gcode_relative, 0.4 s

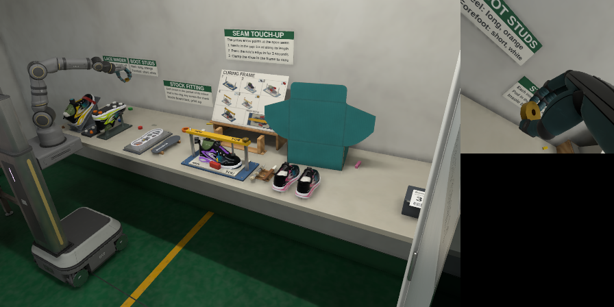R 540 -190 320, 35 -10 -93, 90 -24 36, 24, tips 12 19 104, 17 56 105, 3 55 105. Base. Camera -936 -1883 922, 73 48 -48, 51 -86 -7

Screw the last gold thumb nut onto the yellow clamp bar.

G91 G1 X-1.8 Y-3.8 Z4.1 A0.3 B-0.2 C-1.1 S9.5
